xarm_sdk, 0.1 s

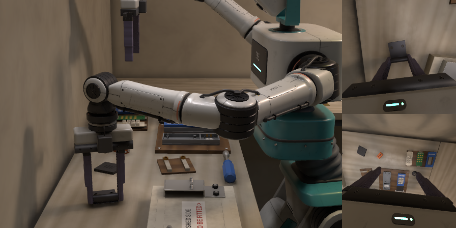R 500 -160 267, 0 0 -100, -13 -99 0, 128. L 561 325 20, 0 0 -100, -99 -17 0, 58. Base. Camera 471 1493 560, -5 -96 -28, -100 5 0
right.set_servo_cartesian([499.8, -160.0, 267.5, 179.9, -0.1, -7.3])
right.set_gripper_position(850)
left.set_servo_cartesian([561.0, 324.6, 19.6, 180.0, 0.0, -80.3])
left.set_gripper_position(385)
base.move(0.0, 0.0, 0.0)

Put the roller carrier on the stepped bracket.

right.set_servo_cartesian([499.6, -160.3, 267.7, 180.0, -0.1, -7.3])
left.set_servo_cartesian([560.0, 323.6, 54.6, 180.0, 0.0, -81.3])
left.set_gripper_position(318)
